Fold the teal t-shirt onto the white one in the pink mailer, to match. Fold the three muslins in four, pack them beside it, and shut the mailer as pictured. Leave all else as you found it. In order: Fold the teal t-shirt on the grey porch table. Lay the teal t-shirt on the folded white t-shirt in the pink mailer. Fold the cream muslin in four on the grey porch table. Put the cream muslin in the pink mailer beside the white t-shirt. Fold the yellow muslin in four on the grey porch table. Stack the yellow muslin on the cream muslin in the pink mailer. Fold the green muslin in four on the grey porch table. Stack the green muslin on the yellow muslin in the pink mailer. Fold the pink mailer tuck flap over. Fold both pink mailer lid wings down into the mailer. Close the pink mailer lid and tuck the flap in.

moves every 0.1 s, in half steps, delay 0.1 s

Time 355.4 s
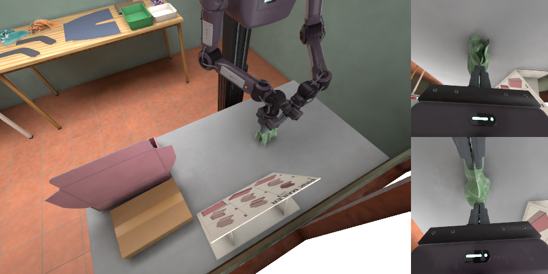C555 R567698388495600497546500411002e502630449 L586698398452584475546499411003e631627490

hold
hold
R499500503
hold
R499496503 L501496502
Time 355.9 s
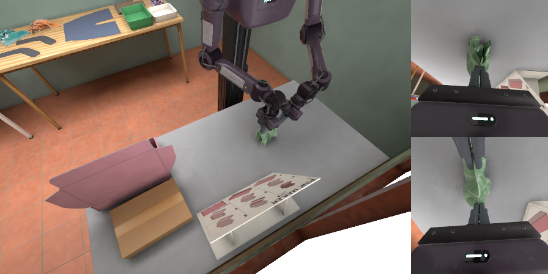C555 R567698388496600497546500411002e503630449 L586698398452584475546499411003e631627490

R498488501 L501490502
R498486501501500502500 L499486503
R498486501 L498486501
R500490500500500500510 L500490500
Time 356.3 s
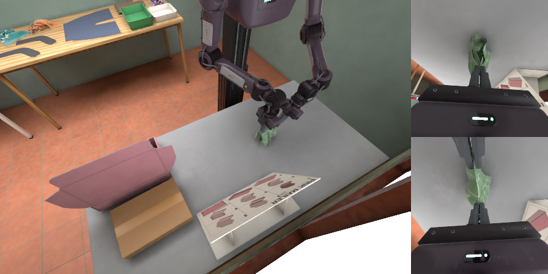C555 R567696388495600498546500411002e503630449 L586696398452584475546499411003e631627490

R501496502500500500506
R499500503
hold
hold
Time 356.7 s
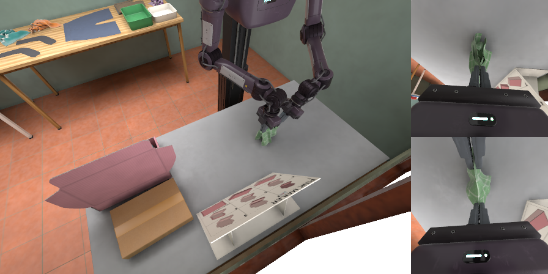C555 R567695388495600498546500411003e503630449 L586695398452584475546499411003e631627490

hold
R501500502500500500506
hold
hold
hold
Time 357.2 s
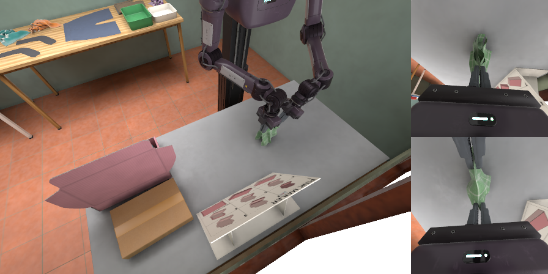C555 R567695388495600498546500411006e503630449 L587695398452584475546499411003e631627490

hold
hold
R498500501500500500507
R499502503
